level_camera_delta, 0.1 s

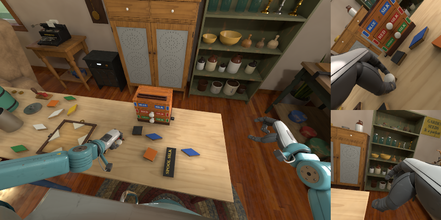R 368 449 278, -35 74 57, 48 -38 79, 41, tips 15 8 124, 15 85 125, 6 43 74. L -233 589 288, 0 97 25, -32 24 -92, 11, tips 15 -27 124, 16 -63 125, 7 -44 67. Base. Camera 651, 0 76 64, 100 0 0

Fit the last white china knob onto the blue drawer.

R500500500500500500501t500500500i500501500m500500500 L530495514521519518489t500490497i501509497m500500497 B500500500
